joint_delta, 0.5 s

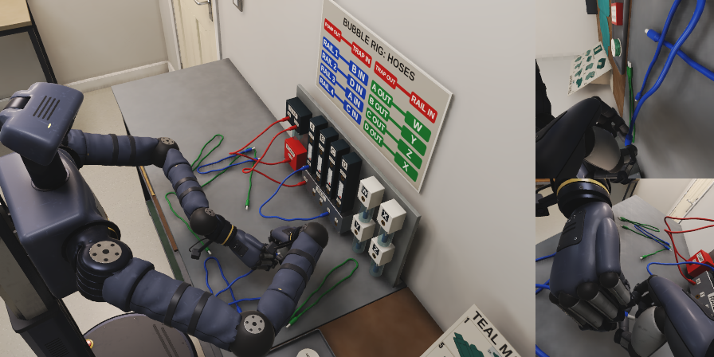R joints 73 57 -82 89 117 -68 -56, 501 -233 54, -16 2 -99, 14 99 0, 0, tips 18 35 106, 19 55 108, 7 45 63, -10 43 57, -22 41 51. L joints 66 -3 -92 96 13 -58 1, 479 -233 69, 79 -6 -62, 8 100 1, 12, tips 15 -28 124, 15 -66 125, 7 -44 74, -10 -40 66, -21 -39 59. Torso joints 674. Base. Camera 48 -873 1157, 39 59 -71, 84 -55 0

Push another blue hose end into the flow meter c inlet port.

R500500500500500500500499t502514492i503487491m500500500r500500500l500500500 L500499500497501502499494t500496500i501504500m500500499r500500500l500500500 B500500500
